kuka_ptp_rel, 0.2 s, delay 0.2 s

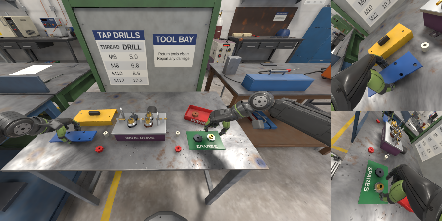R joints 80 66 -78 106 107 -62 -36, 449 -227 900, 1 0 -100, 34 94 0, 30, tips 15 16 124, 15 78 125, 7 44 74, -10 40 66, -21 39 60. L joints 86 90 -92 108 74 -49 24, 449 456 870, 1 -1 -100, -100 -2 -1, 52, tips 15 -13 124, 24 -80 125, 6 -80 126, -10 -43 56, -22 -41 51. Torso joints 340. Base. Head 0 40. Camera 107 1 1319, 77 0 -64, 0 -100 0

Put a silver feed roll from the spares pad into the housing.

R: PTP_REL {A1 -1.92, A2 -0.12, A3 -0.51, A4 -0.13, A5 -0.97, A6 1.84, A7 -0.81}
R: GRIP(29.2)
R: SET_thumb({thumb_x 0.0, thumb_y 2.9, thumb_z 0.0})
R: SET_index({index_x 0.0, index_y -2.5, index_z 0.0})
L: GRIP(37.2)
